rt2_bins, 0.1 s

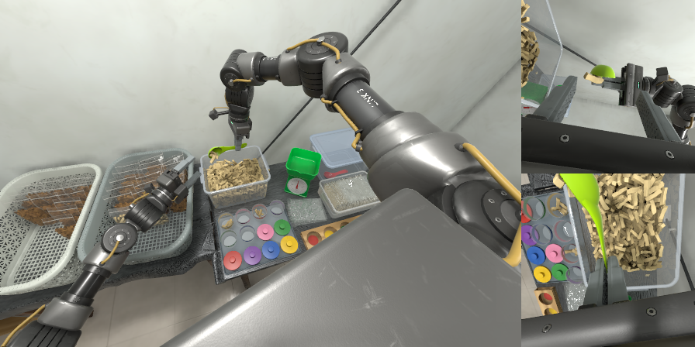R 632 -234 309, -5 16 -99, 98 -16 -7, 2. L 602 -56 324, 50 -87 0, 0 0 100, 75. Base. Head -30 52. Camera 115 -38 839, 53 -31 -79, -50 -87 0

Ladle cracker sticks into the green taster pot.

0 128 128 128 128 127 128 254 129 122 126 128 128 128 81 128 128 128 128 128
